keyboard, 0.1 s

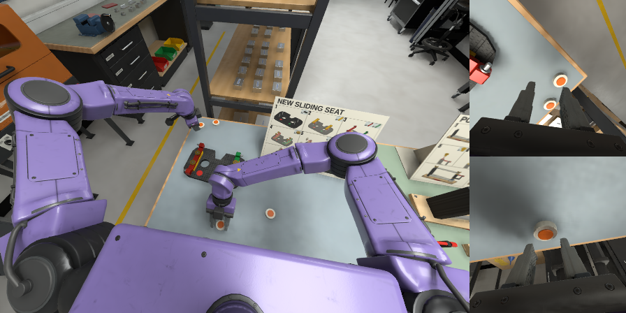R -55 631 95, -10 87 -49, 98 0 -20, 42. L -195 578 549, -1 93 36, -35 -34 88, 41. Base. Head 9 58. Camera 676, 0 85 53, 100 0 0

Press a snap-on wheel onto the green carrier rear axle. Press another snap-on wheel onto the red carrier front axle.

L> w12 i1 q10 l4
